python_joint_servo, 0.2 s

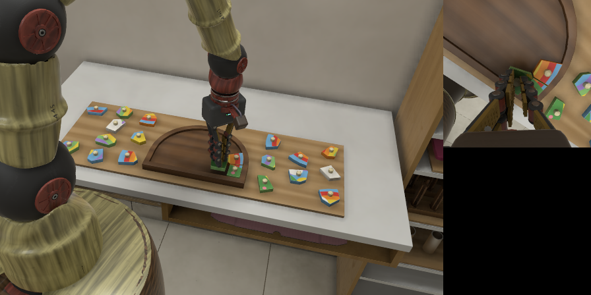R joints 13 11 37 104 0 28 -67, 485 -106 72, -1 0 -100, 80 -60 -1, 9. Torso joints 249. Base. Camera -235 -397 792, 69 28 -67, 42 -91 5
arm.servo_j([0.233, 0.190, 0.648, 1.823, 0.005, 0.484, -1.170])
arm.gripper.move(0.009)
torso.move(0.249)
base.move(0.000, 0.000, 0.000)

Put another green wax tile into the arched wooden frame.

arm.servo_j([0.232, 0.198, 0.654, 1.820, 0.004, 0.473, -1.175])
arm.gripper.move(0.000)
